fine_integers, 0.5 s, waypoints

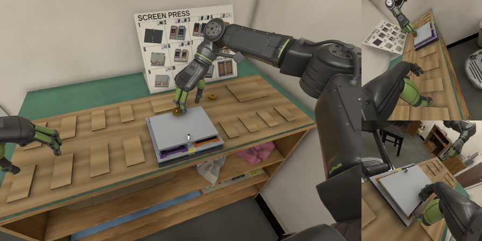R 517 -203 78, 0 0 -100, -34 94 0, 44, tips 15 17 124, 25 80 125, 6 73 124, -10 41 66, -21 39 59. L 420 222 106, 0 0 -100, -35 93 0, 70, tips 15 -5 125, 24 -89 125, 6 -90 125, -10 -40 66, -22 -39 59. Base. Head -19 46. Camera 99 -26 466, 66 -23 -72, -32 -95 0
51698,-20324,7771,5386,-30931,-9,4391,1501,1742,12430,2467,7992,12546,566,7275,12442,-993,4054,6602,-2123,3900,5937,41954,22166,10628,5658,-30864,-25,6968,1521,-463,12460,2388,-8904,12537,647,-8958,12496,-975,-3998,6577,-2154,-3925,5932,0,0,0,-3297,8015

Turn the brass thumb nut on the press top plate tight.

50262,-20309,7577,5489,-30868,44,4583,1504,1736,12431,2367,7680,12547,684,7971,12625,-996,4056,6618,-2091,3888,5933,41950,22139,10638,5660,-30865,-32,6966,1542,-491,12425,2393,-8934,12539,652,-8992,12495,-978,-4006,6537,-2135,-3923,5935,-13,-13,-4,-3291,8013
